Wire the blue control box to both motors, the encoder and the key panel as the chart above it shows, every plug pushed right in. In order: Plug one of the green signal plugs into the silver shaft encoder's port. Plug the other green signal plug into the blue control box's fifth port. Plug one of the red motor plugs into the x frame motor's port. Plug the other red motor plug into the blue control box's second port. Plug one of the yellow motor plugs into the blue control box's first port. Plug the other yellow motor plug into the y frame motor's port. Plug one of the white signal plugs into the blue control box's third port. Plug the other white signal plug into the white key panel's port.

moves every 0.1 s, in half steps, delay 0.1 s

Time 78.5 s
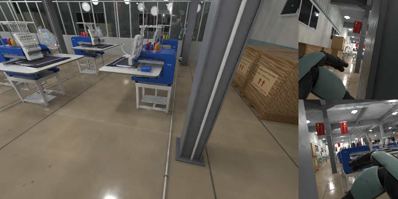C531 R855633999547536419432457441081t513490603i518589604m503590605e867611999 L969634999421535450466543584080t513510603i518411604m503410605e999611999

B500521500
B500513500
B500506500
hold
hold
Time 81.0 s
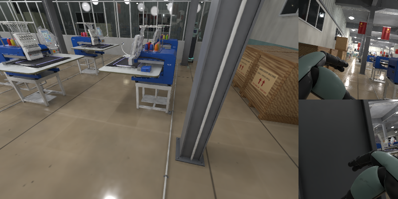C531 R927633999548535420432457440081t513490603i518589604m503590605e938611999 L999634999421535450466543583080t513510603i518411604m503410605e999611999

B498572501
B499572501
B499573502
B498572502
B498570501
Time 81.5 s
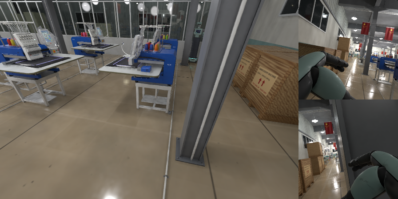C531 R966633999549535420433457440081t513490603i518589604m503590605e976611999 L999634999421535449465543583080t513510603i518411604m503410605e999611999

B498568501
B498566502
B499563502
B499559501
B498555501
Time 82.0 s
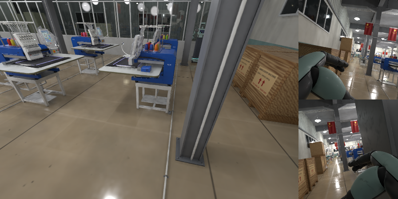C531 R999633999549536420433457440081t513490603i518589604m503590605e999611999 L999634999422535449465543583080t513510603i518411604m503410605e999611999

B499551501
B499547501
B499541501
B499535501
B499530500
